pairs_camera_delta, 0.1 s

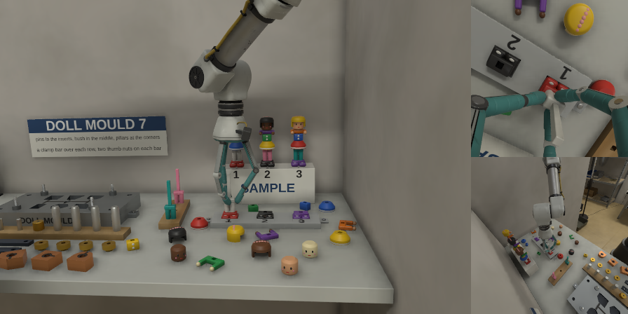R -8 102 949, 1 98 21, -100 -1 9, 14, tips 0 -11 199, 12 7 199, -12 7 199. Base. Camera 344, -3 -98 -20

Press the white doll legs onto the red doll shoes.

position x=+0 y=+5 z=+1 grip=-13 thumb thumb_x=+0 thumb_y=+16 thumb_z=-7 index index_x=-24 index_y=-12 index_z=-11 middle middle_x=+24 middle_y=-13 middle_z=-11 | base forward=+0 left=+0 turn_left=+0.0
